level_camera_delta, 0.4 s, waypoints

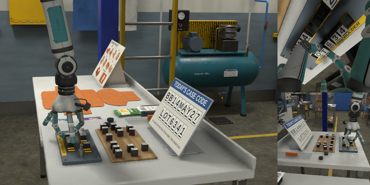R -246 523 1433, 1 100 0, -100 1 0, 86, tips 0 -18 146, 111 -36 130, 9 14 147, -69 95 129, -111 -36 130. Base. Camera 563, 1 25 97, 100 -2 0

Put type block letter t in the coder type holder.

R500507500500500500486t500505497i501499499m497491495r501499501l499499499
